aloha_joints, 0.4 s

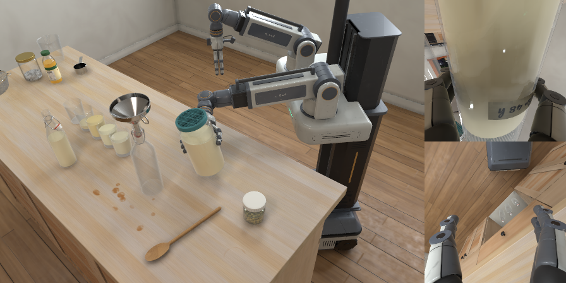R joints 0 113 5 0 -113 -90, 442 -169 1056, 0 0 -100, 0 100 0, 126, tips 0 -75 146, 12 74 147, -12 74 147. L joints 1 85 39 -88 -83 -7, 534 422 1077, 10 99 -5, -97 11 21, 106, tips 0 62 146, 12 -62 147, -12 -62 146. Torso joints 623. Camera 481 1356 1899, 1 -75 -66, -100 4 -7
[0.018, 1.478, 0.039, -1.538, -1.444, -0.124, 0.84, 0.000, 0.062, 0.146, 0.012, -0.062, 0.147, -0.012, -0.062, 0.146, 0.000, 1.978, 0.005, 0.000, -1.978, -1.571, 1.00, 0.000, -0.075, 0.146, 0.012, 0.074, 0.147, -0.012, 0.074, 0.147, 0.623]

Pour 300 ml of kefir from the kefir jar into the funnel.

[0.016, 1.649, 0.054, -1.500, -1.540, -0.393, 0.73, 0.000, 0.026, 0.145, 0.012, -0.033, 0.148, -0.012, -0.030, 0.146, 0.001, 1.977, 0.004, 0.001, -1.976, -1.572, 1.00, 0.000, -0.075, 0.146, 0.012, 0.074, 0.147, -0.012, 0.074, 0.147, 0.624]
